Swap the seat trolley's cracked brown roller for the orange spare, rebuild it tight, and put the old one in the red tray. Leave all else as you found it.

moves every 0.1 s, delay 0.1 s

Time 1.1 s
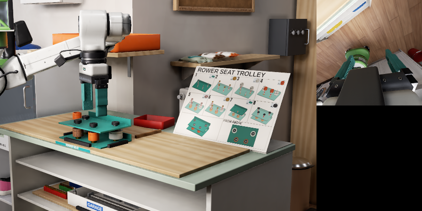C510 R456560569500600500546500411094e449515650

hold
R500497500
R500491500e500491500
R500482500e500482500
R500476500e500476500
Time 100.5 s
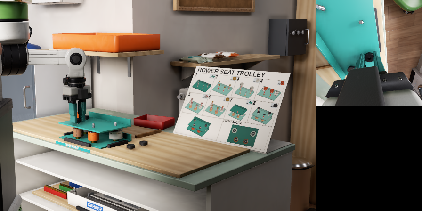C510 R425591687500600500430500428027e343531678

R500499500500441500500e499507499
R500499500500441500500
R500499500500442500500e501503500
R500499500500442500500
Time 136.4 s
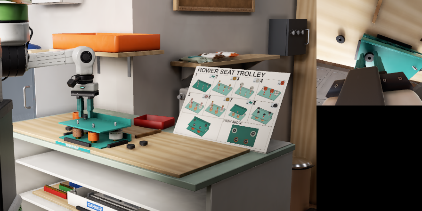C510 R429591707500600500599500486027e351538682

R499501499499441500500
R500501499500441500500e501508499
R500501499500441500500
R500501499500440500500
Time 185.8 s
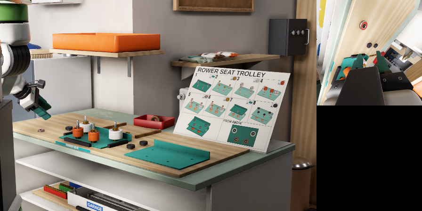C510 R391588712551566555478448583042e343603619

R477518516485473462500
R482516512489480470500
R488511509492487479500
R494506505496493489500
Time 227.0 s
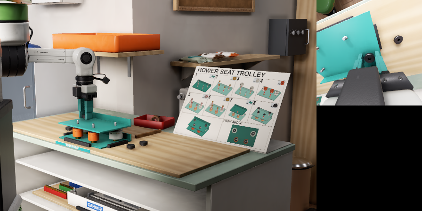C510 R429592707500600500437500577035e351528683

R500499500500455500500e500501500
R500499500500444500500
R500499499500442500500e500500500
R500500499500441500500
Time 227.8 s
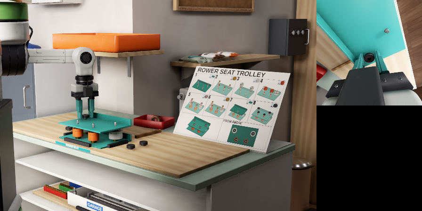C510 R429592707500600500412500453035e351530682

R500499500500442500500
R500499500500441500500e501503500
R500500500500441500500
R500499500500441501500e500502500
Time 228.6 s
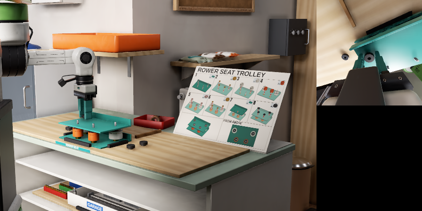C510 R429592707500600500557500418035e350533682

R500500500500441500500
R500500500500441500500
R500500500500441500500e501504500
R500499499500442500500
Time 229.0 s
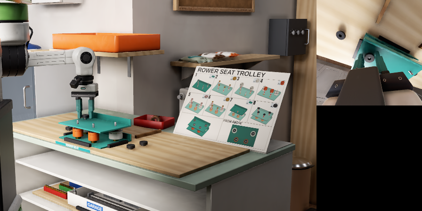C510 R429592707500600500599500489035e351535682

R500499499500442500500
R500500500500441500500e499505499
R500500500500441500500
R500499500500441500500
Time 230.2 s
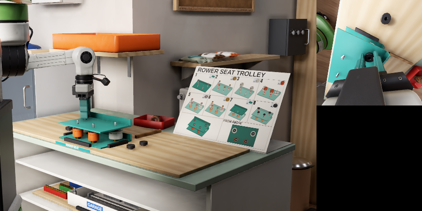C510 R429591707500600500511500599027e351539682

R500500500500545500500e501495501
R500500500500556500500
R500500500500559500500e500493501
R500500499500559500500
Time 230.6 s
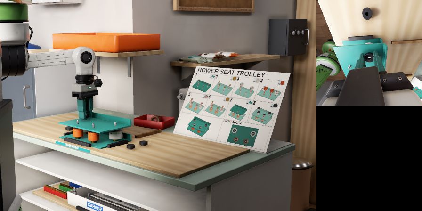C510 R429591707500600500567500574027e351537682

R500500499500559500500e500492501
R500500499500559500500
R500500500500559500500
R500500500500559500500e501494501
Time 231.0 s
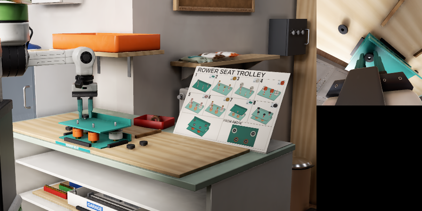C510 R429591707500600500600500509027e351535682

R500500500500559500500
R500500499500559500500
R500500499500559500500e499495500
R500500499500559500500
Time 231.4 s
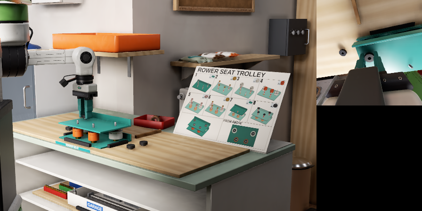C510 R429592707500600500565500424027e351533682

R500500500500559500500
R500500500500559500500e502495501
R500500500500559500500
R500500500500559500500
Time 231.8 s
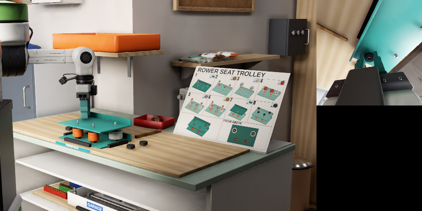C510 R429592707500600500485500401027e351531682

R500500500500558500500e502496501
R500500500500558500500
R500500500500559500500
R500500500500559500500e500498500
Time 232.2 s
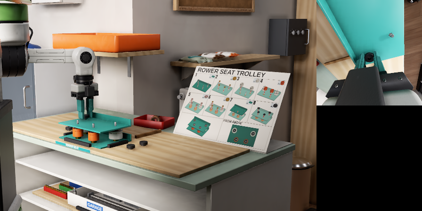C510 R429592707500600500417500445027e350530682

R500500500500559500500
R500500500500559500500e502495501
R500500500500559500500
R500500500500559500500
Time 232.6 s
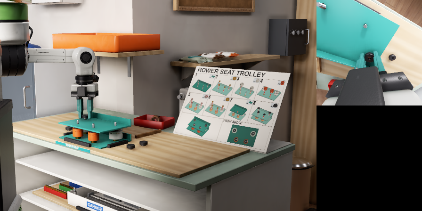C510 R429592707500600500404500526027e351529683

R500500500500555500510e500499500
R500500500500535500508
R500500500500514500500
hold
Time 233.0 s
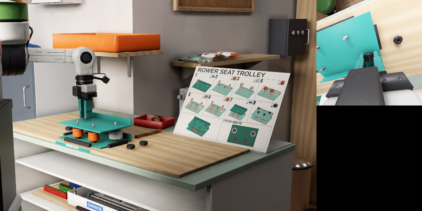C510 R429592707500600500436500577027e351528683

hold
hold
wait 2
R500500499500477500500
R500500499500453500500e500500500
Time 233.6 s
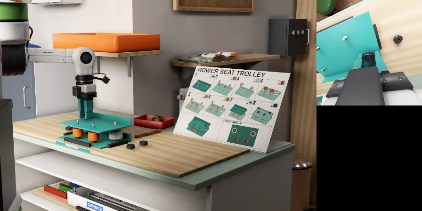C510 R429592707500600500438500578035e351528683

R500500500500442500500
R500499500501441500500
R500499500500441500500e500500500
R500500500500442500500
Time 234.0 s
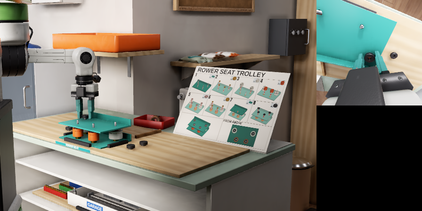C510 R429592707500600500401500515035e350530682

R500500500500442501500
R500500499500441500500e501504500
R500500500500441500500
R500500500500441500500e500501500
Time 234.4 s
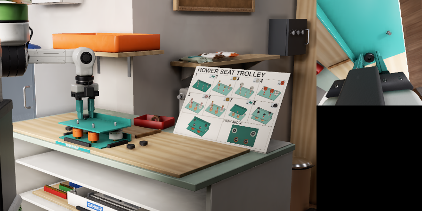C510 R429592707500600500423500437035e351530682

R501500500500441500500
R500499500500441500500
R500499500500442500500e501504500
R500500500500442500500
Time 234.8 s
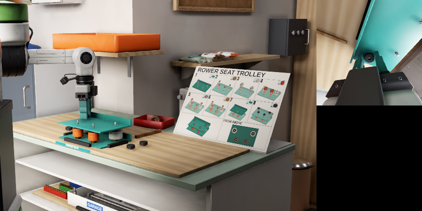C510 R429592707500600500497500400035e351532682

R500500500500441500500e500501500
R500500499500441500500
R500499499500441500500
R500500500500441500500e501503500
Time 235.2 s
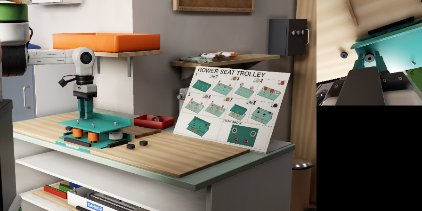C510 R429592707500600500572500431035e351533682

R500500500500441500500
R500499500500442500500
R500499500500442500500e501504500
R500500500500441500500
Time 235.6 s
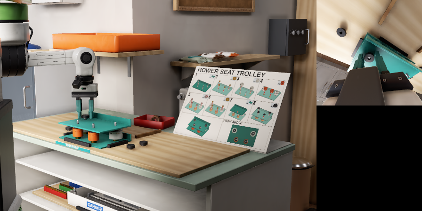C510 R429592707500600500600500498035e351535682

R500500499500441500500e499505499
R500500499500441500500
R500499500500442500500e499505499
R500500500500446500480
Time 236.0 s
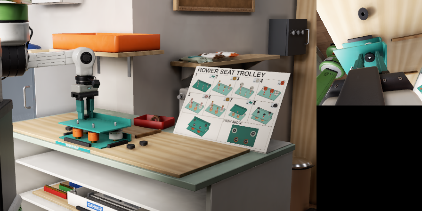C510 R429592707500600500560500580035e351537682

R500500500500465500500
R500500500500486500500
hold
hold
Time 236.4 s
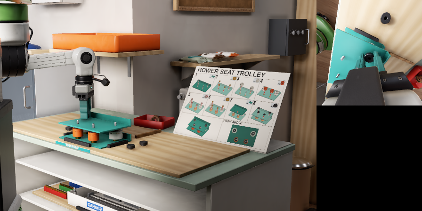C510 R429592707500600500512500599028e351539682

hold
R500499500500504500500
R500499500500523500500e501495501
R500499500500545500500
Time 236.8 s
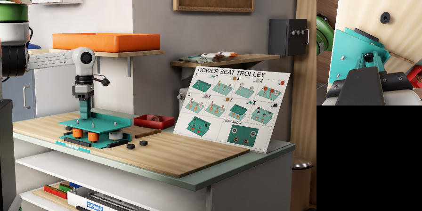C510 R429592707500600500517500599027e351539682

R500499500500556500500e500493501
R500499500500558500500
R500499500500559500500e500493501
R500499500500559500500
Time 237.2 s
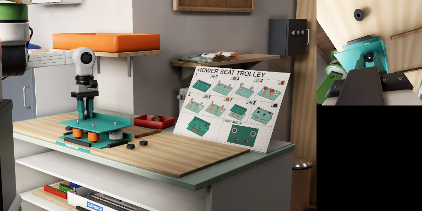C510 R429592707500600500582500557027e351537682

R500499500500559500500e500492501
R500499500500559500500
R500499500500559500500e498493500
R500499500500559500500
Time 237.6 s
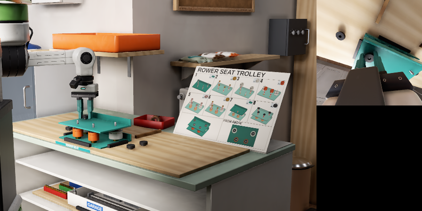C510 R429592707500600500597500476027e351534682

R500499500500558500500
R500499500500558500500e499496500
R500499500500559500500
R500499500500559500500e501493501
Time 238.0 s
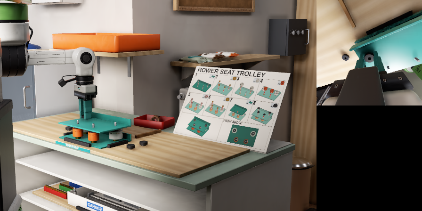C510 R429592707500600500547500412027e351533682

R500499500500559500500
R500499500500559500500
R500499500500559500500e502495501
R500499499500559500500
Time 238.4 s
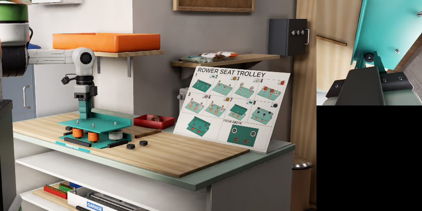C510 R429592707500600500465500406027e350531682

R500499499500559500500
R500499500500559501500e502497501
R500499500500558501500
R500499500500558500500e502494501
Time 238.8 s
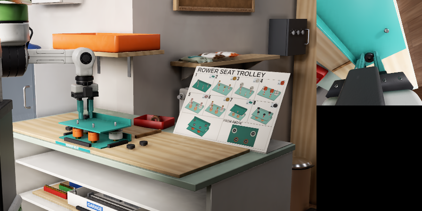C510 R429592707500600500407500464027e350530682

R500499500500559500500
R500500500500559501500
R500499500500559500500e502496501
R500499500500555500510
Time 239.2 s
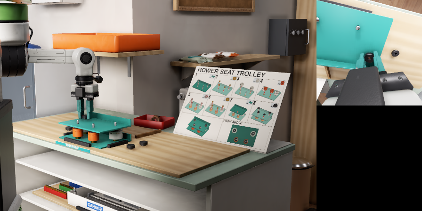C510 R429592707500600500411500546027e351529683

R500499500500535500508
R500499500500514500500
hold
hold
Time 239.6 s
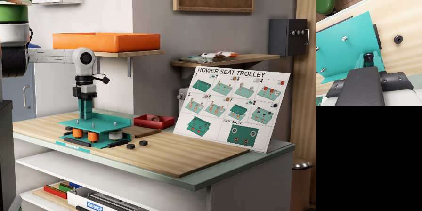C510 R429592707500600500438500579031e351528683

R500500499
hold
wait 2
R500500500500477500500
R500500500500453500500e500499500
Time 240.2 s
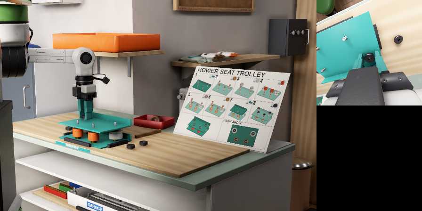C510 R429592707500600500438500578035e351528683

R500500500500442500500
R500499500500441500500
R500500500500441500500e500501500
R500499500500441501500
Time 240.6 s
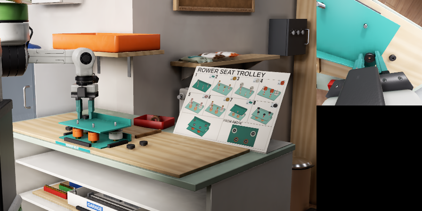C510 R429592707500600500401500516035e351530682

R500499499500442501500
R500500499500442500500e501504500
R500500500500441500500
R500500500500441500500e500501500
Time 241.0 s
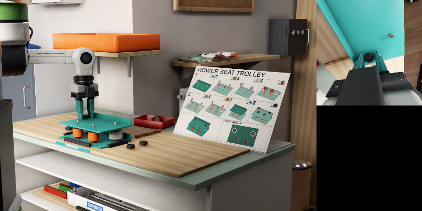C510 R429592707500600500430500429035e351530682

R500500500500441500500
R500499500500441500500
R500499500500441500500e501503500
R500500500500442500500
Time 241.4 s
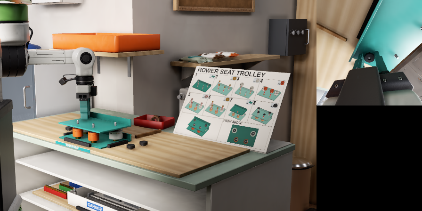C510 R429592707500600500507500400035e351532682

R500500499500442501500e500502500
R500500499500441500500
R500499500500441500500e501503500
R500500500500441500500
